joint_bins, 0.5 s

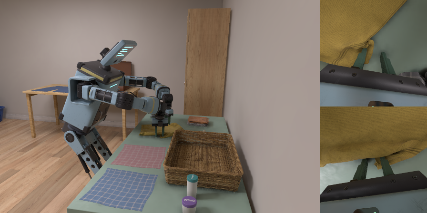R joints 112 26 -104 87 -92 75 -44, 536 -133 16, 0 -1 -100, 97 26 -1, 35. L joints 111 28 -103 84 87 -74 97, 551 146 15, 1 -1 -100, -63 78 -1, 38. Torso joints 422. Base. Camera 785 -1638 622, -16 95 -25, 99 17 1

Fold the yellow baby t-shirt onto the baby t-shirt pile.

128 128 128 129 127 127 129 62 128 129 128 129 127 129 129 62 128 128 128 128
